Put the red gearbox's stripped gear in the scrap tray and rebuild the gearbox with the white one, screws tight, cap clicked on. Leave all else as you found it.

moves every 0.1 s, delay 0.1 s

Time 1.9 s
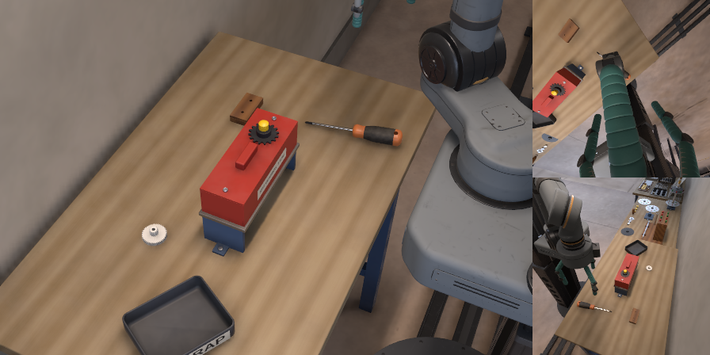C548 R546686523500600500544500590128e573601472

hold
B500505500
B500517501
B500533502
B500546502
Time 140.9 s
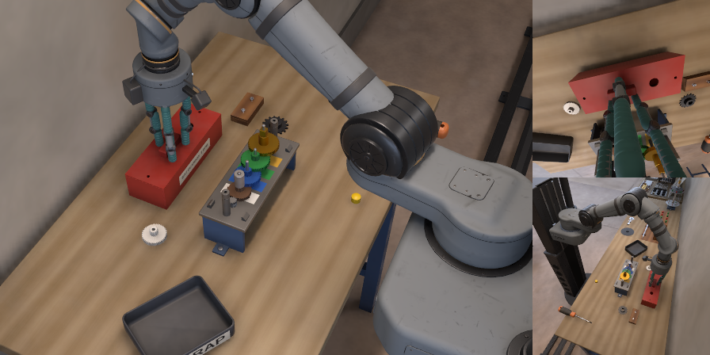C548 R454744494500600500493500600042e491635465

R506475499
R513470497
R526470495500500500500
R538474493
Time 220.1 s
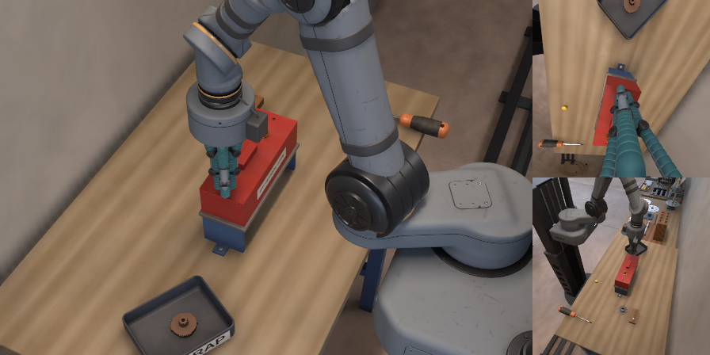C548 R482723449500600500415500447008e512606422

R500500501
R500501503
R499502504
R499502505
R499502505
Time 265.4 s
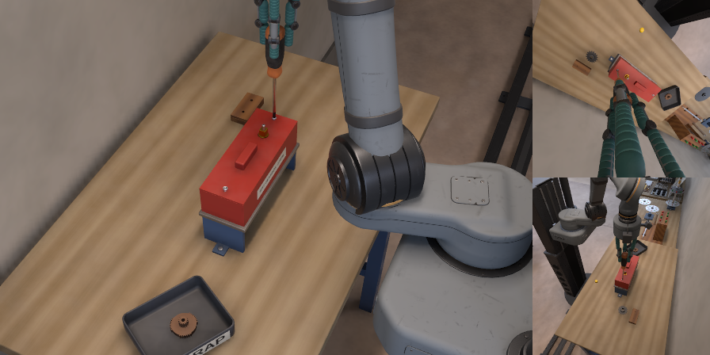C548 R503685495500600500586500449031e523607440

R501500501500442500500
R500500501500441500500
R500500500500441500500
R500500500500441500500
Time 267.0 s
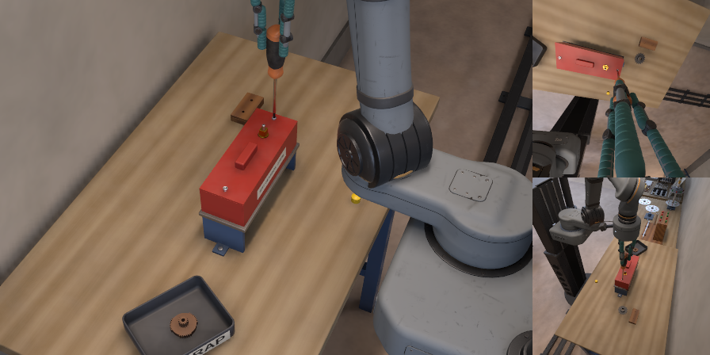C548 R503685496500600500453500588031e529604443

R500502500499559500500
R500502500500560500500
R500502499500560500500
R500502500500560500500
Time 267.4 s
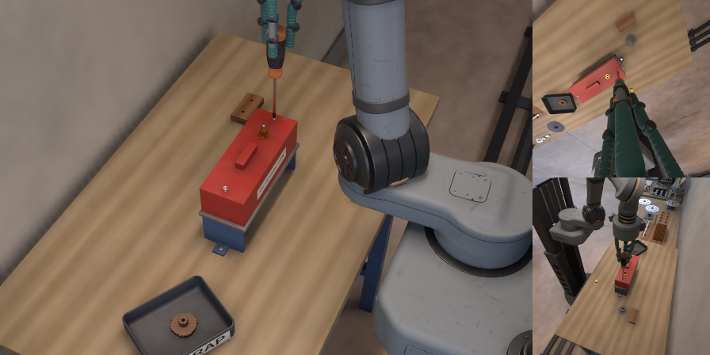C548 R503685495500600500537500593031e527604442

R500502500499560500500
R500502500499559500500
R500502500500560500500
R499502499500560500500
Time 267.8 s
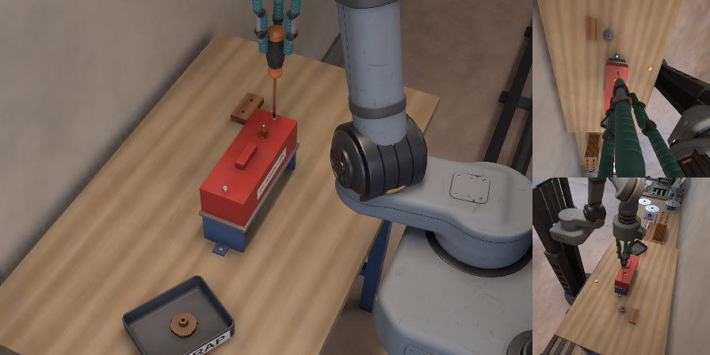C548 R503685495500600500598500519031e525606441

R499502500500560500500
R499502500500560500500
R500502500500560500500e495506497
R500502500500560500500
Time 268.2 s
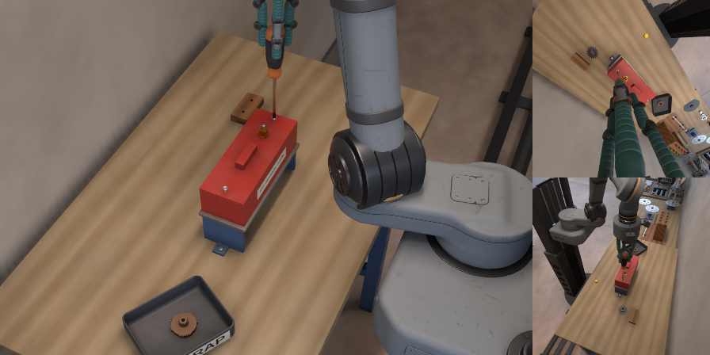C548 R503685495500600500576500436031e523607440

R499502500500560500500
R499502501500560500500
R500502501500560500500
R500502501500560500500
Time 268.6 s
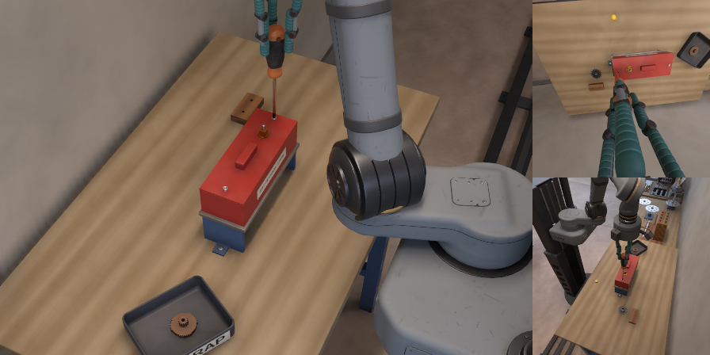C548 R503685495500600500509500400031e522609440

R500502501500560500500
R500502501500560500500
R500502501500560500500
R500502501500556500500
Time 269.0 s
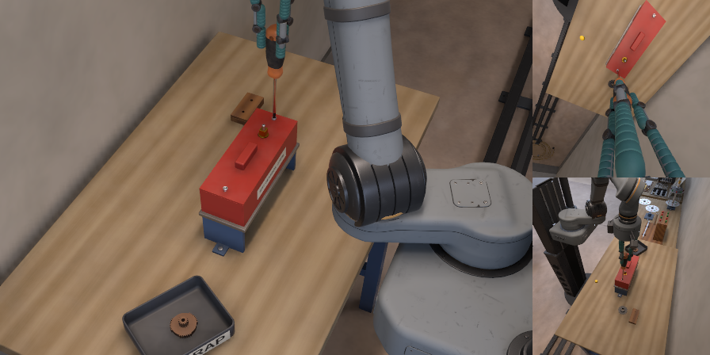C548 R503685495500600500428500430031e522610440

R500500501500536500500
R500498500500509500500
R500498500500478500500
R500499499500454500500
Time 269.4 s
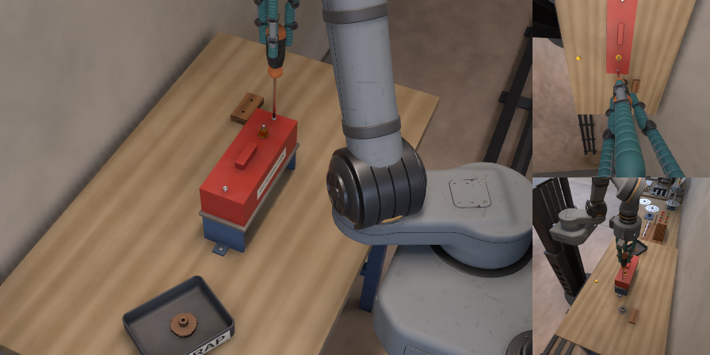C548 R503685496500600500409500459031e521611440

R500500499500444500500
R500500500501442500500
R500500500500442500500
R500500500500441500500
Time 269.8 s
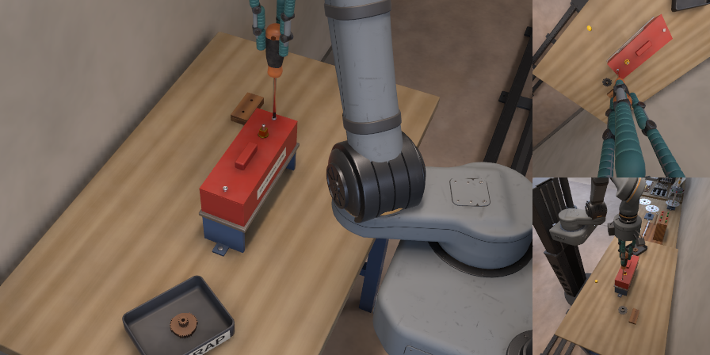C548 R503685495500600500470500405031e522609440

R501500500500441500500
R501499500500441500500e501499499
R501499500500442500500
R500500499501442500500
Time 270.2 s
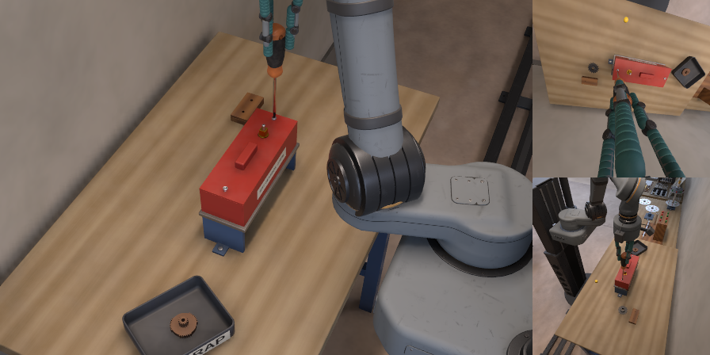C548 R503685495500600500555500417031e523608440

R500500500500441500500
R501500501500441500500
R501500501500442500500
R501500500500442500500
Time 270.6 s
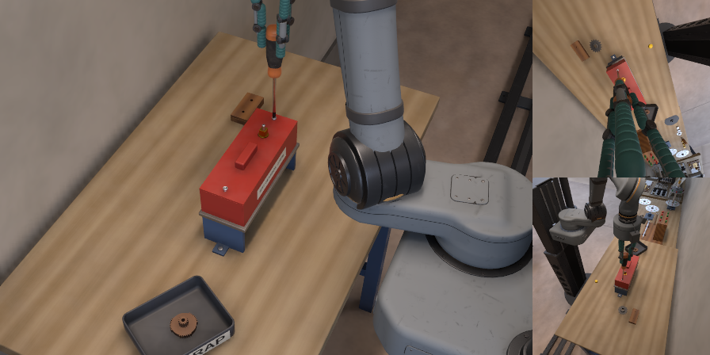C548 R503685495500600500600500502031e524606440

R500500500500441500500
R500500501500441500500
R500500501500441500500
R500500500500442500500
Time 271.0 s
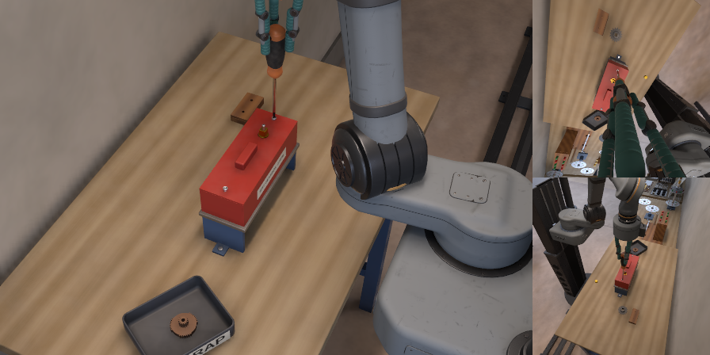C548 R503685495500600500569500572031e526605441

R500500500500442500500e502499501
R500500500500441500500
R500501500500442500500
R500503501500447500500
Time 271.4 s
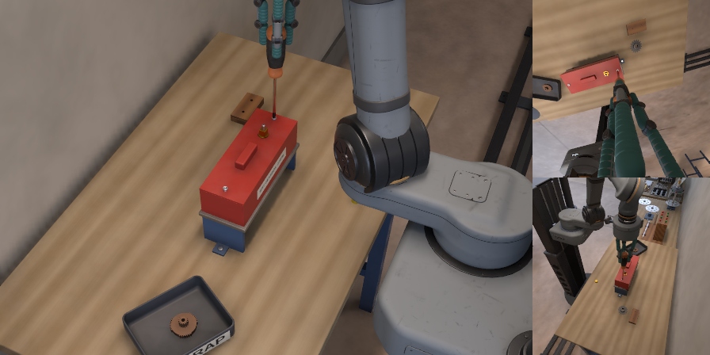C548 R503685496500600500477500597031e528604442

R500503501500467500500
R500502500500488500500
hold
hold
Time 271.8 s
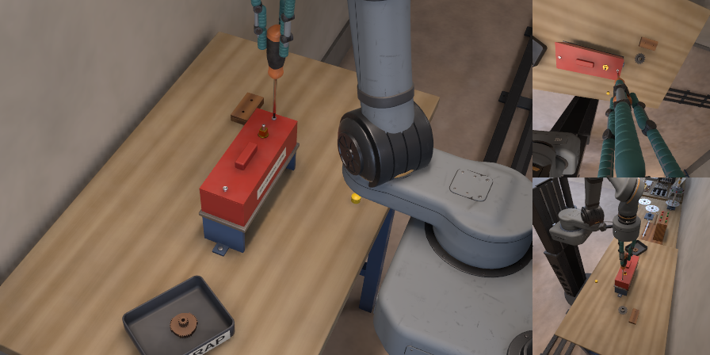C548 R503685496500600500449500586031e529604443

R500502500500526500500
R500502500499550500500
R500502500499559500500
R500502499500560500500
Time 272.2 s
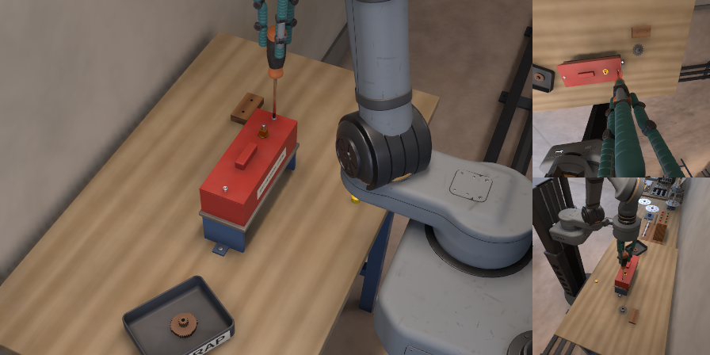C548 R503685496500600500493500600031e528604443

R500502499500560500500
R500502500499560500500
R499502500499560500500
R499502500499560500500
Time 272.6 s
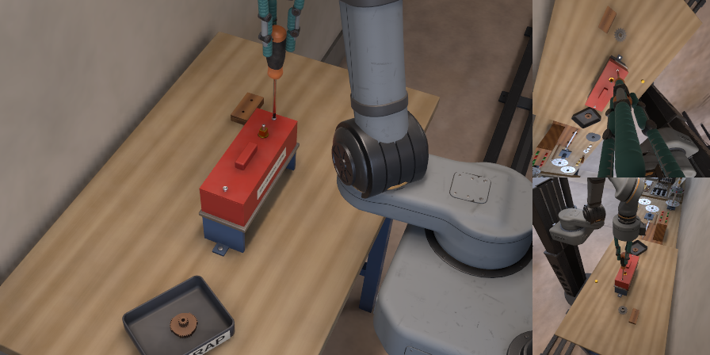C548 R503685495500600500574500568031e526605442

R500502499500560500500
R500502499500560500500
R499502500500560500500
R499503500499560500500
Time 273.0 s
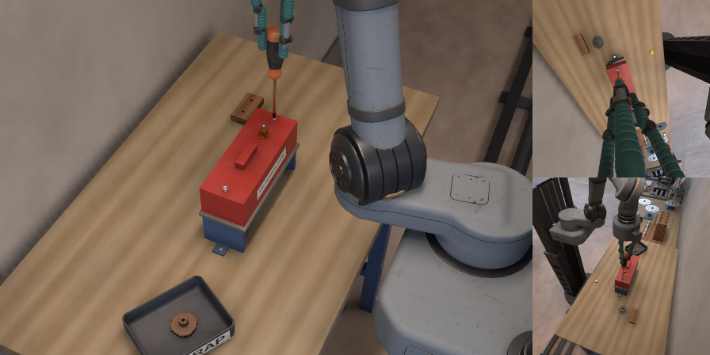C548 R503685495500600500599500485031e525606441

R499503500500560500500
R499503500500560500500e495506497
R499503500500560500500
R499503500500560500500
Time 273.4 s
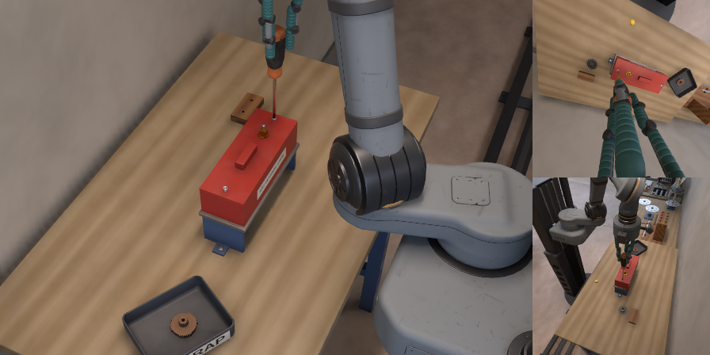C548 R503685495500600500551500414031e523608440

R500503501500560500500
R500503501499560500500
R500503501499560500500
R500503501500560500500
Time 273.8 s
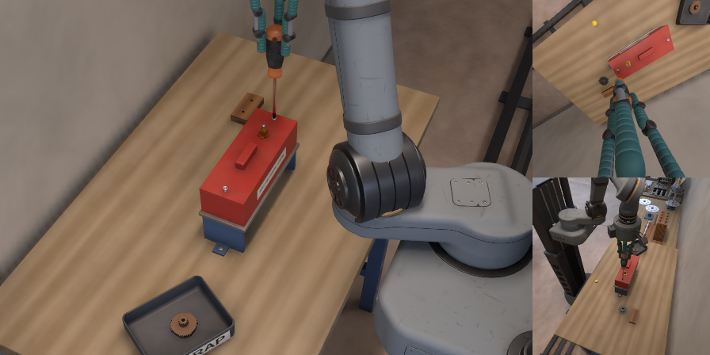C548 R503685495500600500465500406031e522609440

R500503500500560500500
R500503501500556500500
R500501501499535500500
R499499501500509500500
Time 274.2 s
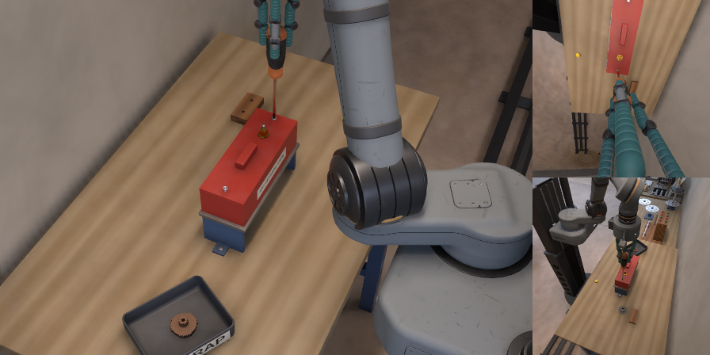C548 R503686495500600500408500462031e522610440

R499498500500478500500
R500498499501454500500
R500499499501444500500
R500500499500442500500
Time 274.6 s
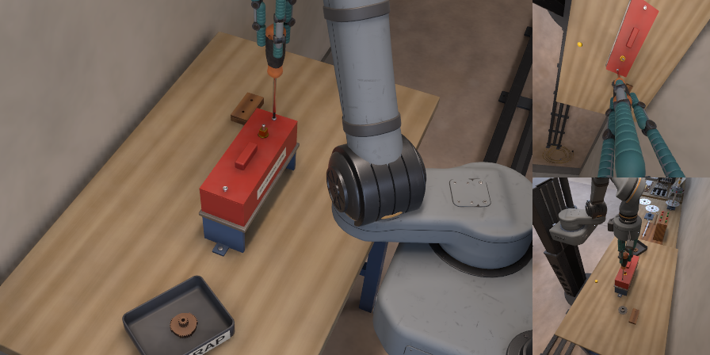C548 R503685495500600500432500427031e522610440

R500500500500441500500
R500500500500441500500
R501500500500442500500
R501500500500442500500e501499500
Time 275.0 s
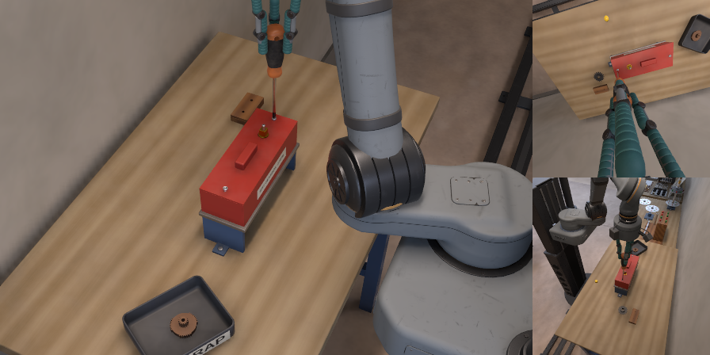C548 R503685495500600500525500403031e523608440

R501500500500441500500
R500500500501441500500
R500500500500442500500
R501499500500441500500
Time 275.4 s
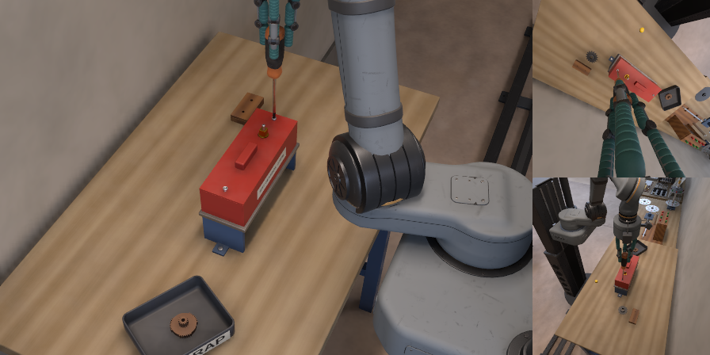C548 R503685495500600500586500449031e523607440

R501500500500441500500
R501500500500442500500
R500500500500442500500
R500500501500441500500
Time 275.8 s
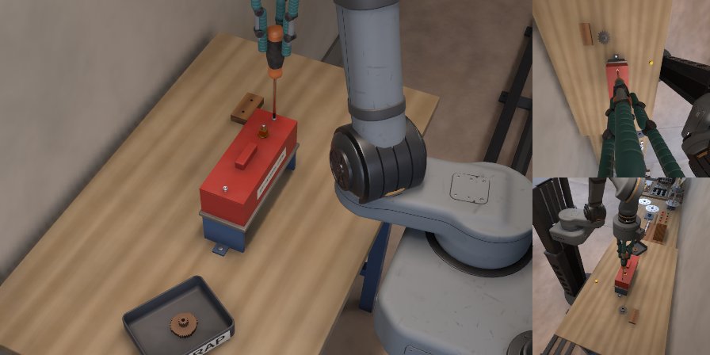C548 R503685495500600500589500545031e525605441

R500500501500441500500
R500500501500442500500
R500500500500442500500e502499501
R500500500500441500500
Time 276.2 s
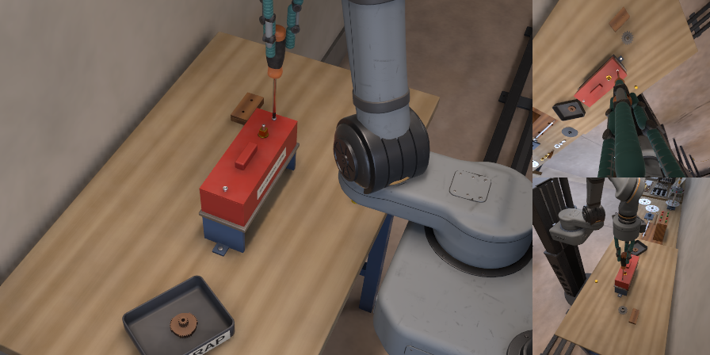C548 R503685496500600500521500598031e527604442

R500501500500442500500
R500503501500447500500
R500503501500467500500
R500502500500488500500
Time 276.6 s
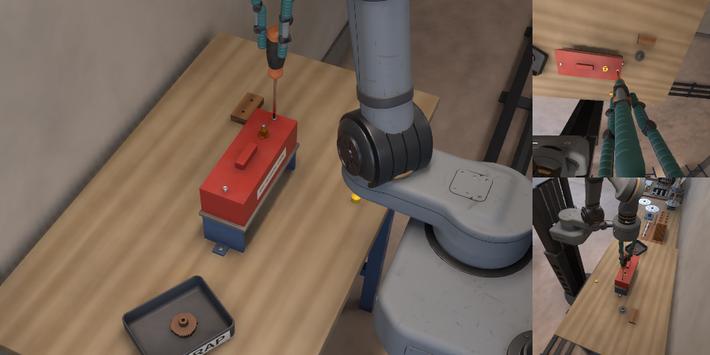C548 R503686496500600500453500588031e528604443

hold
hold
R500502500500526500500
R500502500500550500500
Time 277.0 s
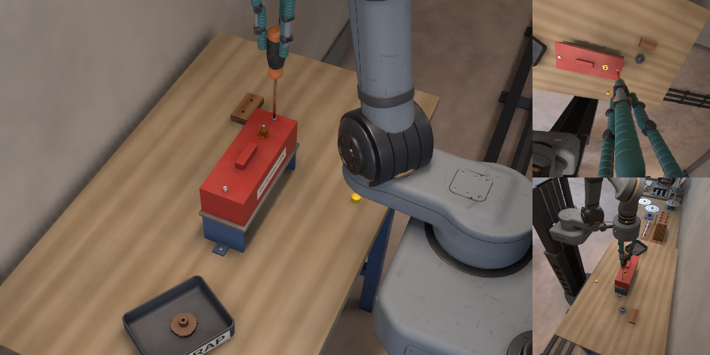C548 R503686496500600500453500588031e529604443

R500502500500559500500
R500502500499560500500
R500502500499560500500
R500502499500560500500
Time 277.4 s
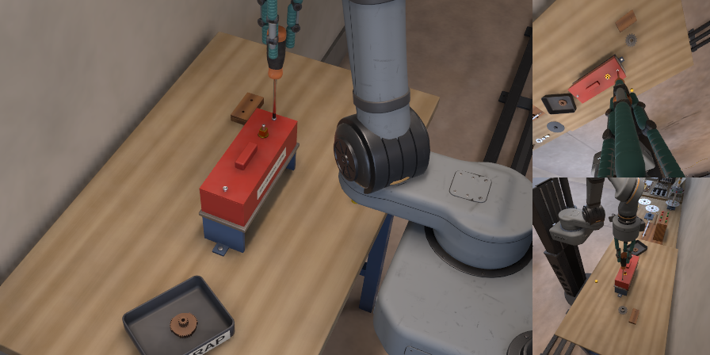C548 R503686496500600500537500593031e527604442

R499502499500560500500
R499502500500560500500
R499502500499560500500
R500502500500560500500
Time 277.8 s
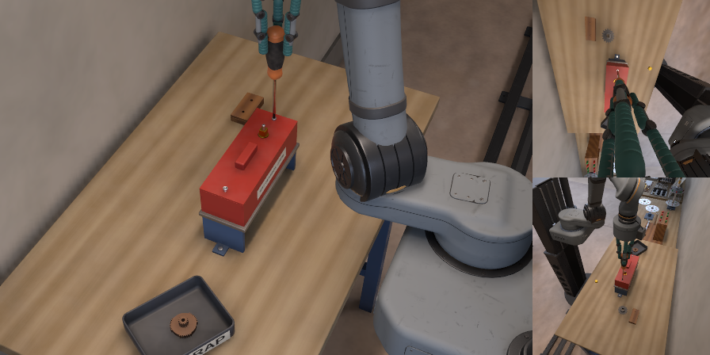C548 R503686495500600500596500529031e525605441

R500502500500560500500
R500502500500558500500
R499503500500545500500
R500503500500530500500
